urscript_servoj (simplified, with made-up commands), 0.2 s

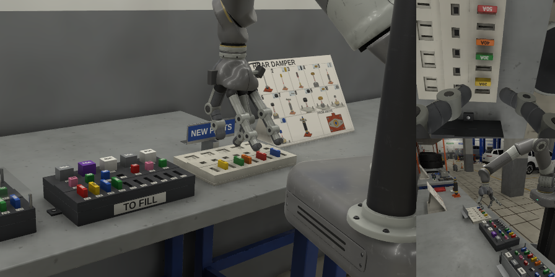R joints -45 41 -51 102 19 66 123, 596 69 968, -2 0 -100, -95 -31 2, 36, tips 0 -31 175, 30 124 157, 0 29 178, -30 121 160. Torso joints 779. Camera -499 547 1317, 89 -35 -29, -35 -94 4
servoj([-0.7939, 0.7157, -0.8914, 1.7857, 0.3374, 1.1584, 2.1421])
rq_move(195)
set_thumb([0.000, -0.031, 0.175])
set_index([0.030, 0.124, 0.157])
set_middle([0.000, 0.029, 0.178])
set_ring([-0.030, 0.121, 0.160])
set_torso([0.779])

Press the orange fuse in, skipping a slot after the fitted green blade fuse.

servoj([-0.7051, 0.7397, -0.8779, 1.7530, 0.3444, 1.1592, 2.0775])
rq_move(194)
set_index([0.030, 0.125, 0.157])
set_middle([0.000, 0.028, 0.178])
set_ring([-0.030, 0.125, 0.156])
